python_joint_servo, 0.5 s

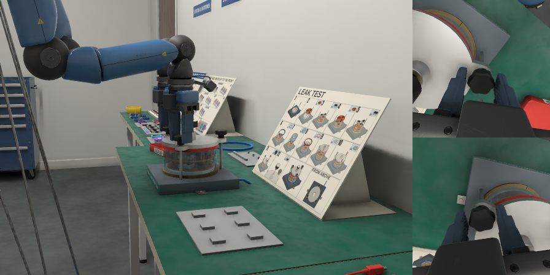R joints -9 4 97 0 -100 168, 456 -153 145, 0 0 -100, -36 93 0, 42. L joints -29 12 86 0 -98 -130, 461 6 145, 0 0 -100, -36 93 0, 41. Torso joints 842. Base. Camera 174 -1214 342, 31 93 -18, 95 -31 1
right.servo_j([-0.166, 0.067, 1.689, -0.001, -1.754, 2.941])
right.gripper.move(0.042)
left.servo_j([-0.502, 0.217, 1.496, 0.001, -1.710, -2.272])
left.gripper.move(0.041)
torso.move(0.842)
base.move(0.000, 0.000, 0.000)

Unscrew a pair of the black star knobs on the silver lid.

right.servo_j([-0.164, 0.063, 1.693, 0.001, -1.753, 2.731])
right.gripper.move(0.024)
left.servo_j([-0.503, 0.216, 1.498, 0.000, -1.710, -2.063])
left.gripper.move(0.024)
